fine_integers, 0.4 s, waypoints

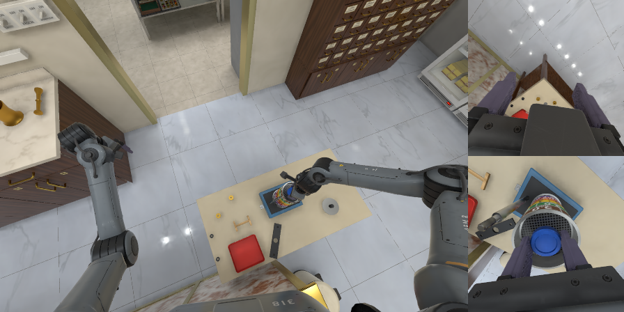R 333 -306 270, -1 0 -100, 87 -50 -1, 46. L 508 431 456, 0 0 -100, 81 -58 0, 94. Base. Camera 216 -6 1137, 36 -4 -93, -11 -99 0
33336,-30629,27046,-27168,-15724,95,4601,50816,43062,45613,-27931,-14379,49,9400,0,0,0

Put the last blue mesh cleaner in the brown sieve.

33362,-30636,25541,-27181,-15737,53,3626,50824,43066,45539,-27934,-14381,54,9400,-22,8,-3
